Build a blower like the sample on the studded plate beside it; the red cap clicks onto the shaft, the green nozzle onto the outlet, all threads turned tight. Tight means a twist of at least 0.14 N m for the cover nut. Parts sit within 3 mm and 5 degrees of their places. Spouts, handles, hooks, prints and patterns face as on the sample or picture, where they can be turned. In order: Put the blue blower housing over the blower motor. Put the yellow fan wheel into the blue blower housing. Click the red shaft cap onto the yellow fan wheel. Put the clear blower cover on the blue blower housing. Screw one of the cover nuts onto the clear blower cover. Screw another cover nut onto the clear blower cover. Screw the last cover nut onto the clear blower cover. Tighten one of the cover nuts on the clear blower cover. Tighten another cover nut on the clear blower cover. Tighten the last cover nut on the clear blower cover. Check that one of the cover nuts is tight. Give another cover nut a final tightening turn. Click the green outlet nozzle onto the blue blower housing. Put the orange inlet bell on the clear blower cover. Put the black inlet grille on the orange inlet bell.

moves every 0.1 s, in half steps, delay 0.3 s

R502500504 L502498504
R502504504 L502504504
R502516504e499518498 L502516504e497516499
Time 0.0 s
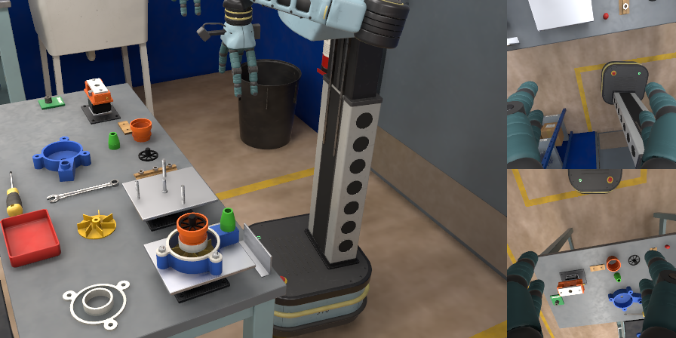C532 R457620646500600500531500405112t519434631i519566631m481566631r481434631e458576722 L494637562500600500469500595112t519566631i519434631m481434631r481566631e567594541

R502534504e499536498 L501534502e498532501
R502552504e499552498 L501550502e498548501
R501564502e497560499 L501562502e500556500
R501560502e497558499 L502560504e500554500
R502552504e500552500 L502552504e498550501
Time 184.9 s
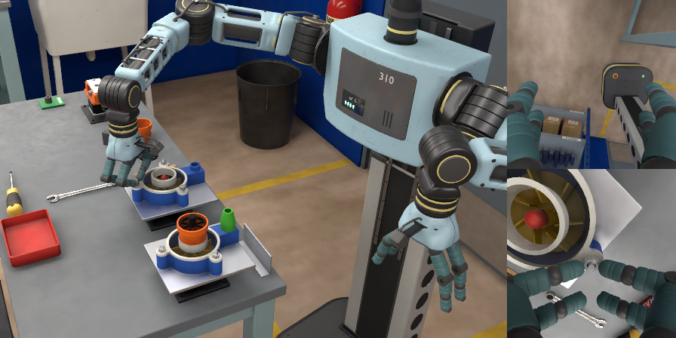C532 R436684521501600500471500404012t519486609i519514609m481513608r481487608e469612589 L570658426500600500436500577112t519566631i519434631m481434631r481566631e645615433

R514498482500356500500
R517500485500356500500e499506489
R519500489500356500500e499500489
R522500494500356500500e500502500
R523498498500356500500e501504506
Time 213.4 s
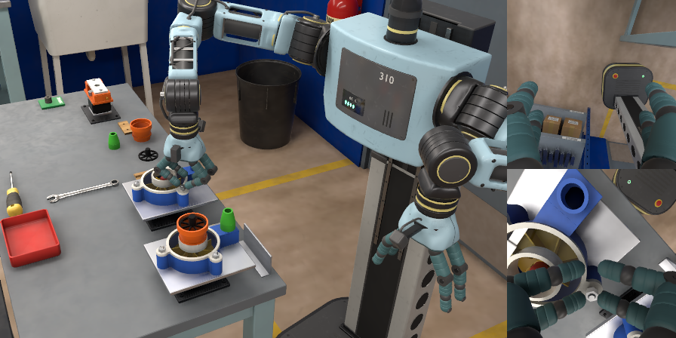C532 R468683520500600500594500466009t519488609i519513609m481512609r481488609e469612595 L570658426500600500436500577112t519566631i519434631m481434631r481566631e645614433

R511502495500568500500t500504500i500496500
R514500491500600500500t500499500i500500499m500499500r500501500
R515500489500622500500t500500498i500498498m500495498r500504498
R513500485500634500500t500500499i500499499m500496499r500503499e499490483
R510500484500640500500t500502499i500497498m500496498r500504498
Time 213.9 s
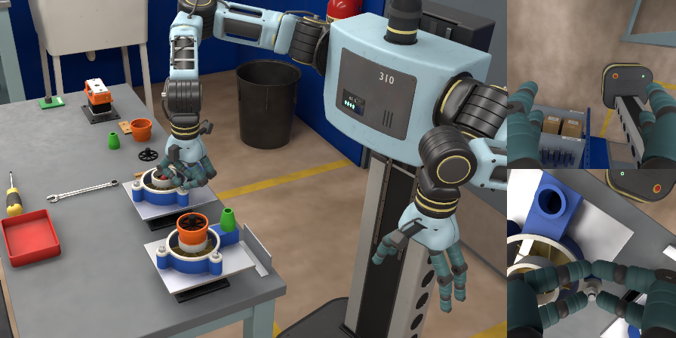C532 R469683520500600500582500443000t519493609i519507609m481512609r481488609e469611595 L570658426500600500436500577112t519566631i519434631m481434631r481566631e645615433

R507502481500642500500t500502499m500496498
R501502479500642500500t500502499i500497498m500495497r500505497
R498502481498640501500t500501500i500499500m500498499r500502499e499494474
R493502481498640501500t500501500e500492476
R490502483498640501500t500500499e501490478
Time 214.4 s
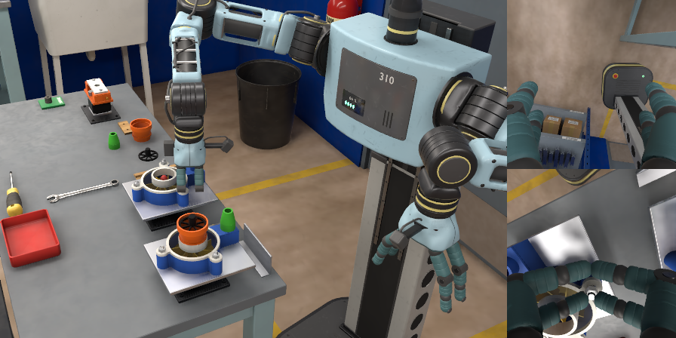C532 R471683516500600501498501400000t519493608i519506608m481510608r481489608e469610591 L570658426500600500436500577112t519566631i519434631m481434631r481566631e645615433

R485502487500642500500t500500499
R482502491500642500500i500499499
R480502494498642501500t500501500
R479502499498642501500e501494497
R479502503498640501500e501494497
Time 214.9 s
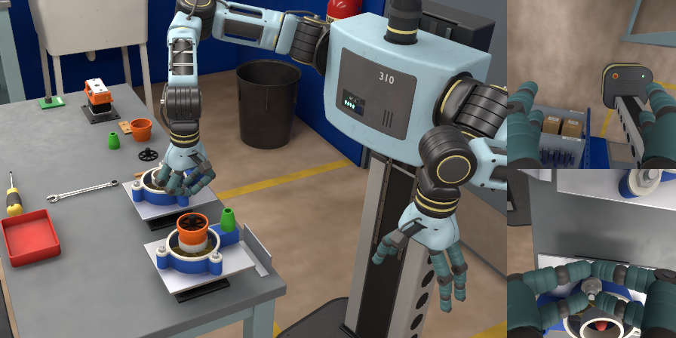C532 R468683512500600501414500450000t519493608i519507608m481511608r481489608e469608586 L570658426500600500436500577112t519566631i519434631m481434631r481566631e645614433

R479502508500640500500e502492504
R481502511500638500500e502494508
R484502514500628500500e502494508
R489502514501610502500
R493502510501574502500
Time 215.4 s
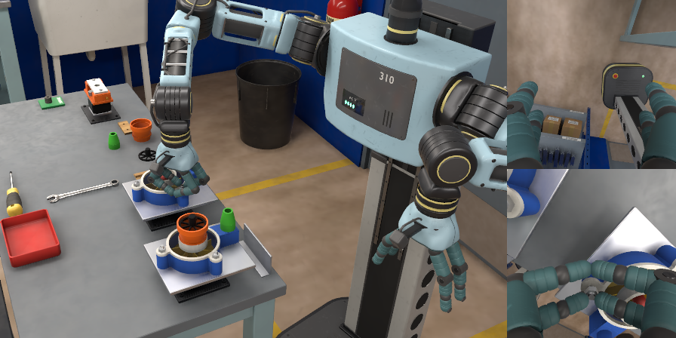C532 R464683512501600501412500548000t519493608i519507608m481511608r481489608e469607585 L570658426500600500436500577112t519566631i519434631m481434631r481566631e645614433

R496502506
hold
hold
hold
hold
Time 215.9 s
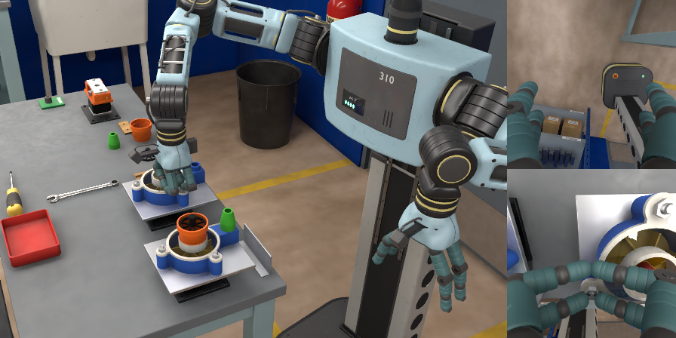C532 R462683514501600501455500589000t519493608i519507608m481511608r481490608e469606587 L570658426500600500436500577112t519566631i519434631m481434631r481566631e645614433

R500500500498492501500t500499500i500500499
R502500499498478501500t500497500i500503500m500501500r500499500
R505500496498452501500t500494501i500506501m500503501r500497501
R507500492500426500500t500494500i500507501r500496501
R513500490500398500500t500496500m500503501e499504487
R515500491500378500500t500498500e499502489
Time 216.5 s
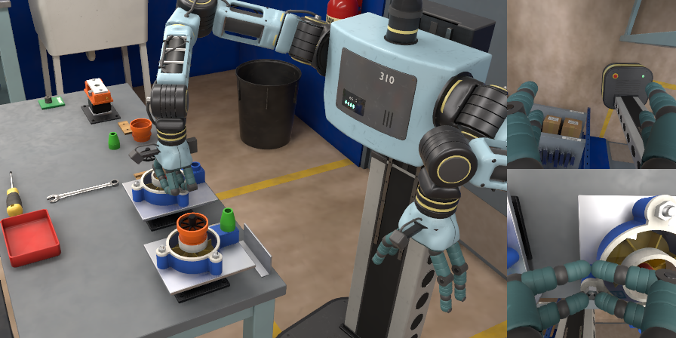C532 R462683514500600500450500586001t519491609i519508608m481511608r481489608e469606587 L570658426500600500436500577112t519566631i519434631m481434631r481566631e645614433

R519498493500368500500e499502489
R522498496500364500500e499504494
R523498502500362500500e499504503
R522500505499360498500e499506507
R520500510499360498500e499508507
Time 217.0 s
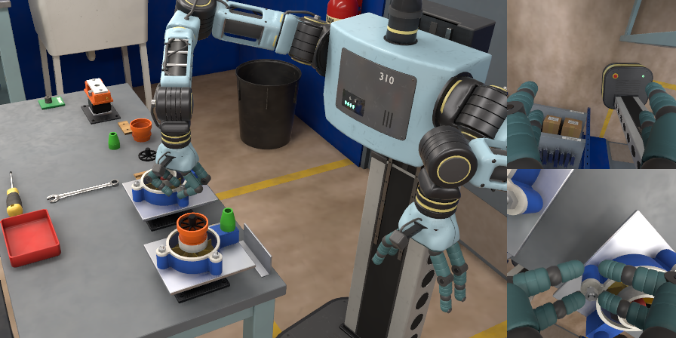C532 R465683511500600501403500525012t519486609i519514609m481514609r481486609e469607585 L570658426500600500436500577112t519566631i519434631m481434631r481566631e645615433

R519500513499360498500e499508512
R517500517500362500500e500504513
R514500520500362500500
R510500522500362500500
R507498523500360500500
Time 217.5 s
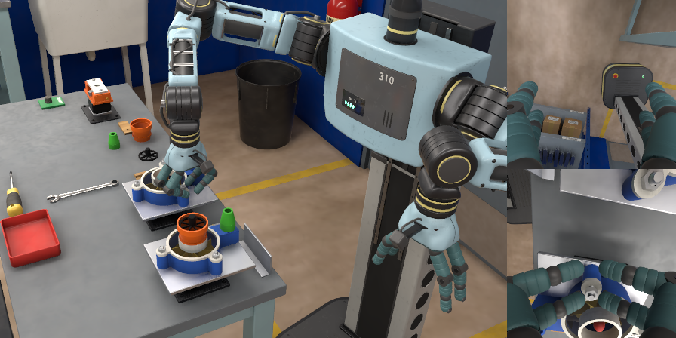C532 R469683513500600500428500430012t519486609i519514609m481514609r481486609e469608587 L570658426500600500436500577112t519566631i519434631m481434631r481566631e645615433

R500498524500360500500e501506522
R496500524500360500500e502502519
R492500521500360500500e502500519
R490500520500362500500
R488498517500374500500
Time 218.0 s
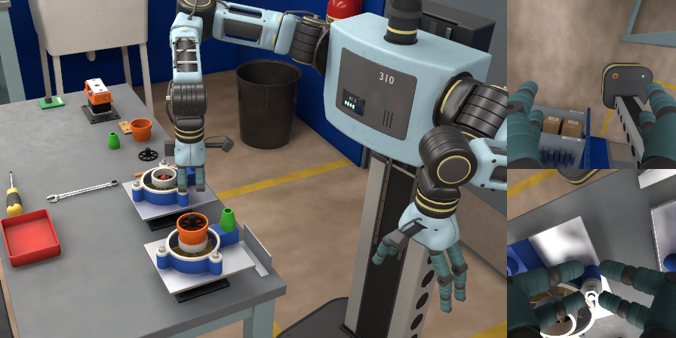C532 R471683517499600500521500402012t519486609i519514609m481514609r481486609e469610591 L570658426500600500436500577112t519566631i519434631m481434631r481566631e645615433

R488500512500394500500
R490500507500428500500
R495500504
hold
hold
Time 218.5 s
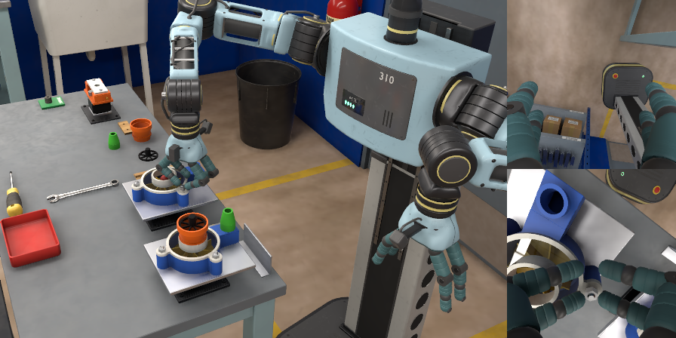C532 R468683520500600499590499457012t519486609i519514609m481514609r481486609e469611595 L570658426500600500436500577112t519566631i519434631m481434631r481566631e645614433

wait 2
Rt500505500i500495500m500495500r500505500
R501500502500502500500
R501500502500504500500t500505500i500495500m500495500r500505500
R503500501500512500500t500505500i500495500m500501500r500499500
R506500499500538500500t500505500i500495500
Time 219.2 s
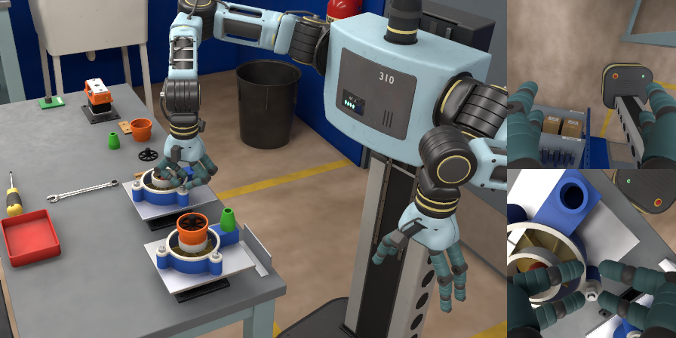C532 R468683520500600499594500466011t519487609i519513609m481513609r481486609e469612596 L570658426500600500436500577112t519566631i519434631m481434631r481566631e645614433

R512502497500568500500t500502500i500497500m500499500r500501500e499494489
R514500491500600500500t500500499i500499498m500496498r500504498e500488485
R515500489500622500500
R513500485502634499500
R509502482502640499500t500501499i500498499m500497499r500503499
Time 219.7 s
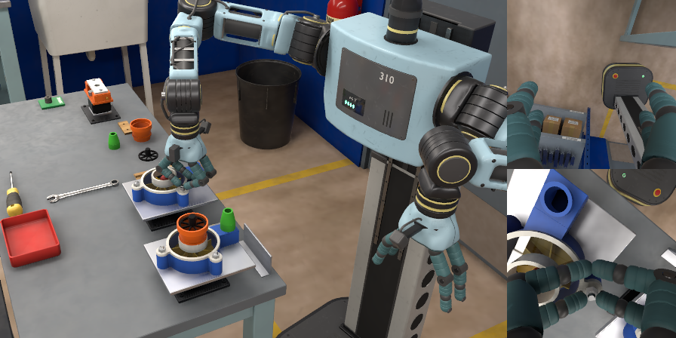C532 R468683520500600499586500449000t519494609i519507610m481512609r481488609e469612595 L570658426500600500436500577112t519566631i519434631m481434631r481566631e645614433

R506502480500640500500t500503498i500496497m500495497r500505497e498494472
R501502479500642500500i500495497m500494497r500506497e499492474
R497502479500642500500t500501500i500499500m500497499r500503499e499494474
R492502482500642500500e500492476
R488502484498640501500
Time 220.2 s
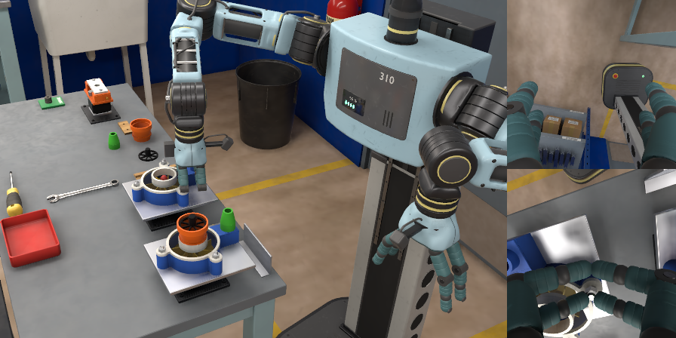C532 R471683516500600500509500400000t519494608i519507608m481510608r481490608e469610591 L570658426500600500436500577112t519566631i519434631m481434631r481566631e645614433

R485502487498640501500i500499499
R482502491498640501500
R480502494498642501500e500496491
R479502499500642500500e501492493
R479502503500642500500e501494497
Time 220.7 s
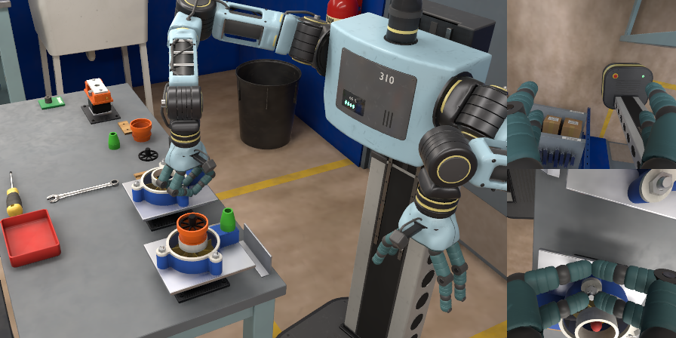C532 R469683512500600501419500441000t519494609i519507609m481510608r481490609e469608586 L570658426500600500436500577112t519566631i519434631m481434631r481566631e645614433

R479502508500642500500e501496502
R481502511499638503500e502494508
R484502514499628503500e502494508
R489502514499608503500e502496508
R494502511500572500500
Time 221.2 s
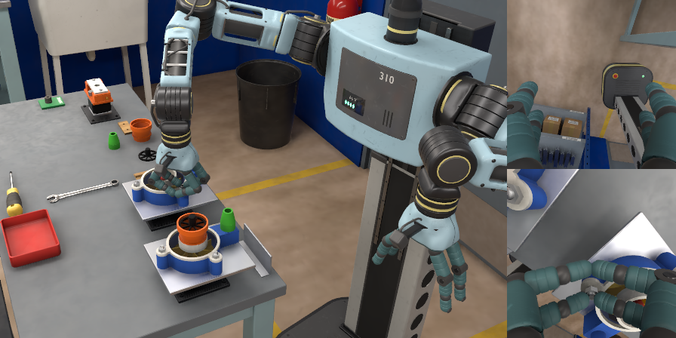C532 R464683512501600501408500539000t519494609i519507608m481510609r481490609e469608585 L570658426500600500436500577112t519566631i519434631m481434631r481566631e645614433

R496502506500538500500
hold
hold
hold
hold
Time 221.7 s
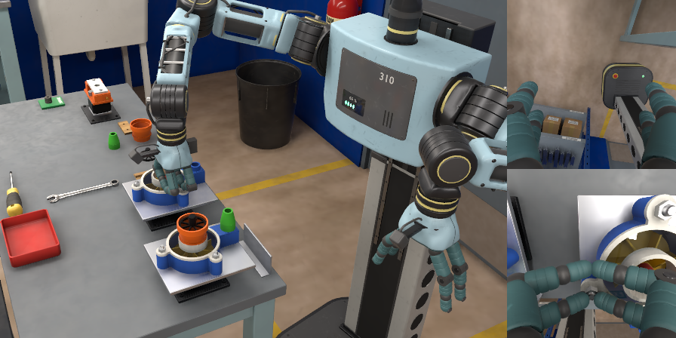C532 R462683514500600500454500589000t519494609i519507608m481510609r481490609e469607587 L570658426500600500436500577112t519566631i519434631m481434631r481566631e645615433

R502502499500490500500t500500499i500499499m500498499r500502499
R502502499500478500500t500497500i500503500m500500499r500499500
R505502496500452500500t500493500i500506500m500503500r500497500
R507502492500426500500t500493501i500507501m500504501r500496501
R514500491498398501500m500505502r500495501e499500489
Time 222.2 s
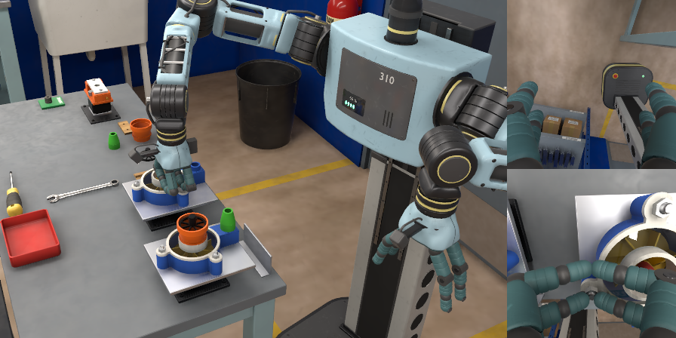C532 R462683514500600500454500589000t519493608i519507608m481510609r481490609e469607587 L570658426500600500436500577112t519566631i519434631m481434631r481566631e645615433

R518498492498378501500m500504501r500497500
R519498493498366501500r500499500
R521498497500362500500m500501500
R522500501500362500500m500499500e499506498
R522500505499362498500e499504503
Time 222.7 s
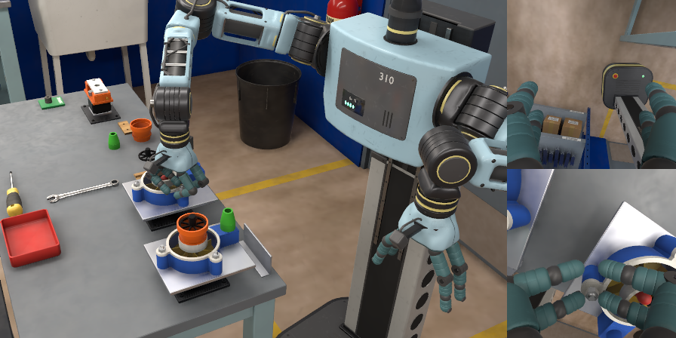C532 R464683512500600500410500543012t519486609i519514609m481515609r481485609e469607586 L570658426500600500436500577112t519566631i519434631m481434631r481566631e645615433

R522498510499362498500e500502509
R519498513500360500500e500502509
R517500517500360500500
R514500520500360500500
R508500523500362500500
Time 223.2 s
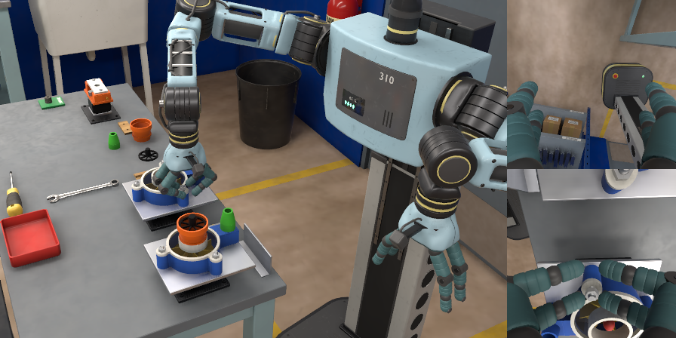C532 R469683512500600500415500447012t519486609i519514609m481514609r481486609e469608586 L570658426500600500436500577112t519566631i519434631m481434631r481566631e645614433

R505500524500362500500e501504522
R500500524502360499500e501502517
R498500523502360499500e501504517
R492498521500360500500e501506517
R490500520500364500500e501506517
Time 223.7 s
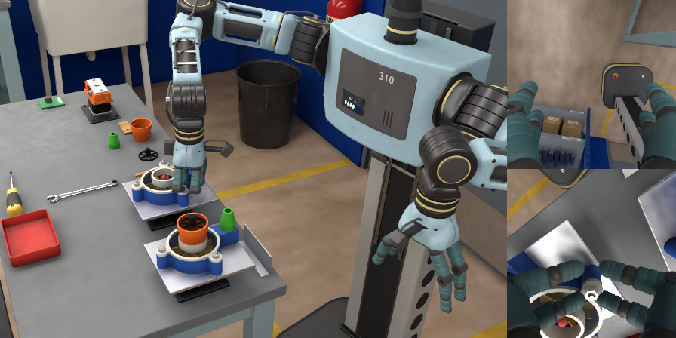C532 R471683516499600499501499400012t519486609i519514609m481514609r481486609e469610590 L570658426500600500436500577112t519566631i519434631m481434631r481566631e645614433

R488500517500374500500e501506513
R488500512500392500500e501504506
R490498507500428500500
R495498504
hold
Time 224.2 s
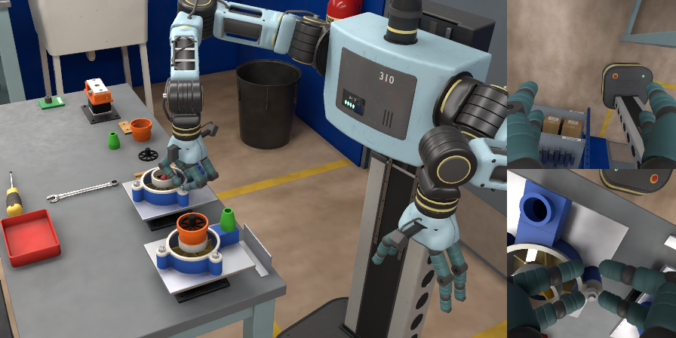C532 R469684520500600500584500445012t519486609i519514609m481514609r481486609e469611595 L570658426500600500436500577112t519566631i519434631m481434631r481566631e645614433

hold
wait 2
Rt500505500i500495500m500495500r500505500
hold
R503500501500504500500t500505500i500495500m500495500r500505500
R503500501500512500500t500505500i500495500m500501500r500499500
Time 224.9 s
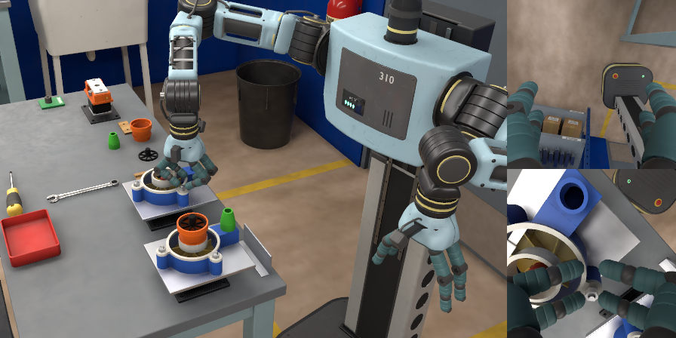C532 R468683520500600500594500466012t519486609i519514609m481514609r481486609e469611595 L570658426500600500436500577112t519566631i519434631m481434631r481566631e645614433

R506502499500538500500t500505500i500495500
R511502495500568500500t500501500i500499500m500499500r500501500
R514502491500600500500t500500498i500498498m500496498r500504499
R515500489500622500500t500500498i500499498r500503499e499494483
R513502485500634500500t500501498i500498497m500496497r500504498e498494477
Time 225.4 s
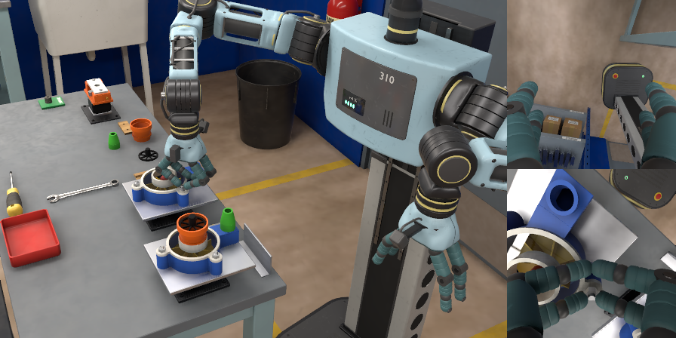C532 R468683520500600500589500454000t519494610i519507610m481512609r481488609e469611595 L570658426500600500436500577112t519566631i519434631m481434631r481566631e645614433

R511502482500640500500t500501499i500499499m500498499r500502499e498492472
R506502480500640500500e498492472
R501502479499642498500e499494474
R497502479499642498500e499496474
R492502482500642500500e499498474
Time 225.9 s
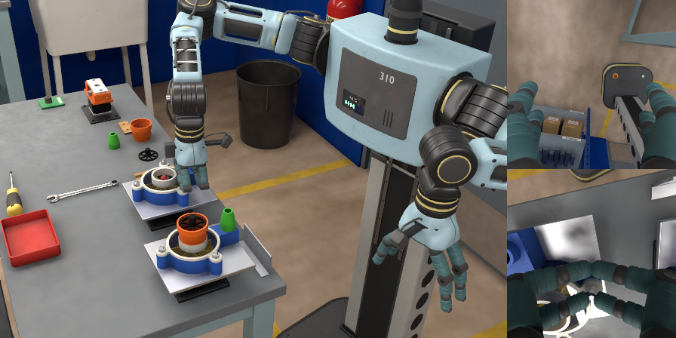C532 R471683517499600500519500402000t519493608i519507608m481510608r481490608e469610592 L570658426500600500436500577112t519566631i519434631m481434631r481566631e645614433

R488502484500642500500e500494480
R485502487500640500500e500498480
R482502491498640501500e500496487
R480502494498642501500e500496491
R479502499498642501500e501494497
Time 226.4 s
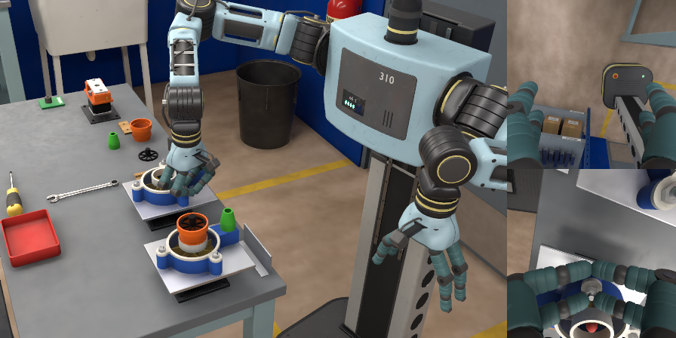C532 R469683513500600501425500433000t519493608i519507608m481510608r481490608e469609587 L570658426500600500436500577112t519566631i519434631m481434631r481566631e645614433

R479502503498642501500e501496497
R479502508500642500500e501496502
R482502513500640500500e501496506
R484502514500628500500
R489502514501610502500
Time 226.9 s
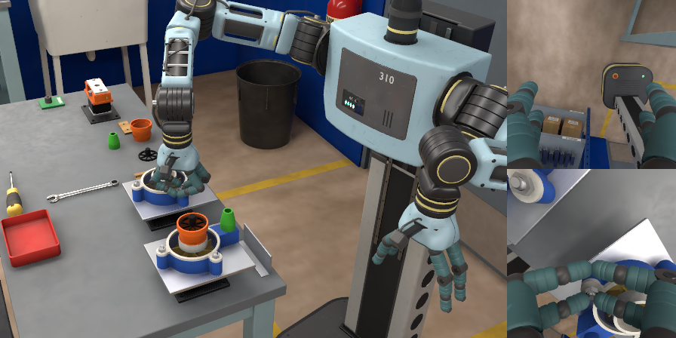C532 R465683512500600500404500529000t519493608i519507608m481510608r481490608e469608585 L570658426500600500436500577112t519566631i519434631m481434631r481566631e645614433

R494502511501572502500
R496502506501538502500
hold
hold
hold
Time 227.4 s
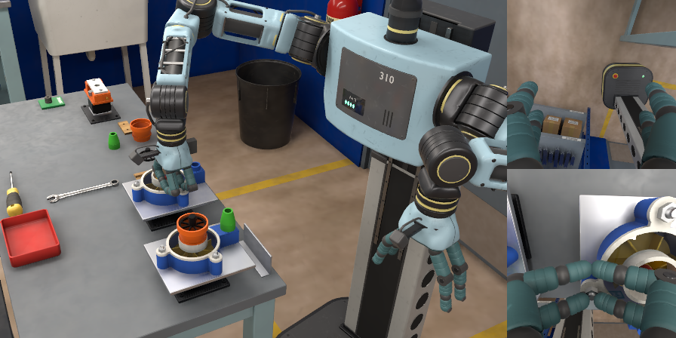C532 R462683514500600500453500588000t519493608i519507608m481510608r481490608e469607587 L570658426500600500436500577112t519566631i519434631m481434631r481566631e645614433

hold
R502500499498490501500t500499500i500500499r500501500
R502500499498478501500t500497500i500503500m500501500r500499500
R505500496500452500500t500494501i500506501m500503501r500496501
R507500492500426500500t500494501i500507501m500504501e499502489
R513500490500398500500i500505501m500504502r500496502e500498487
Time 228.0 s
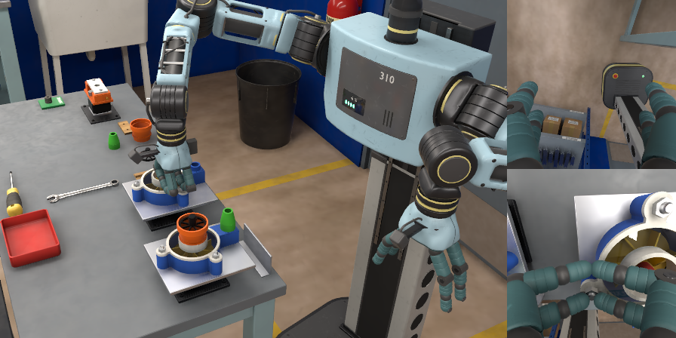C532 R462683514500600501455500589000t519493608i519507608m481510608r481490608e469607587 L570658426500600500436500577112t519566631i519434631m481434631r481566631e645614433

R517500490500378500500m500503501r500498501
R522498494500368500500t500499500m500501500
R522498496499364498500
R522500501499362498500e498508501
R522500505499360498500e500500504
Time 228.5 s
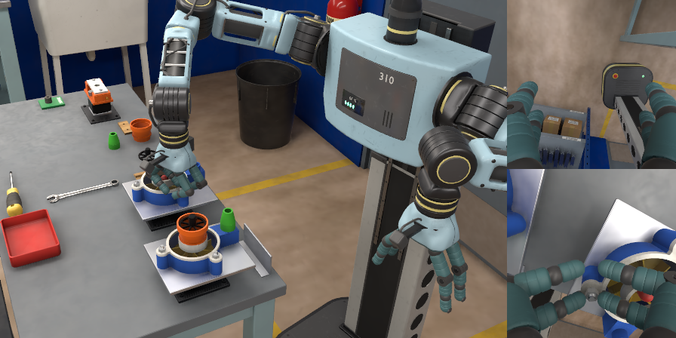C532 R464684512500600501414500552012t519486609i519514609m481514609r481486609e469607585 L570658426500600500436500577112t519566631i519434631m481434631r481566631e645615433

R520500510500360500500
R519498513500360500500
R515498517499362498500
R514500520499362498500e500508518
R508500523499362498500e501500522
